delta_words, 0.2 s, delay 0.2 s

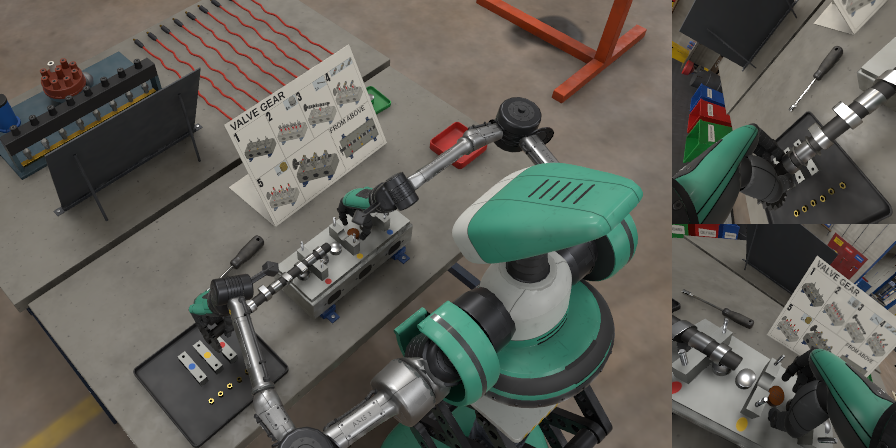R 18 1273 957, -7 99 -8, -68 1 73, 27, tips 15 18 124, 15 76 125, 7 43 74, -10 40 66, -21 39 60. L -260 1271 695, 4 97 -24, 67 -21 -71, 2, tips 15 -34 124, 16 -58 126, 7 -45 63, -10 -43 56, -22 -42 51. Base. Camera 1404, -1 80 61, 100 2 0

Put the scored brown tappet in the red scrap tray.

R right 1 down 21 near 1 tipaway 0 open 1t500500500m500501499r500500500l500500500 L right 1 up 3 tipaway 0 close 2t506471487i506530485m500500500r500501500l500500500 B500500500
